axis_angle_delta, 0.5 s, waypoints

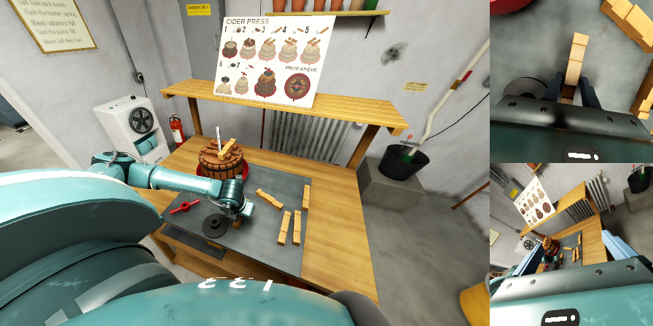R 236 -302 524, 82 46 -33, 32 -86 -39, 110. L 383 238 37, 29 7 -96, 20 -98 -1, 35. Base. Head 32 40. Camera 101 45 583, 65 40 -65, 53 -85 0

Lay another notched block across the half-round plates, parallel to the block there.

left position: 0.0 0.0 0.0; gripper: 0.0
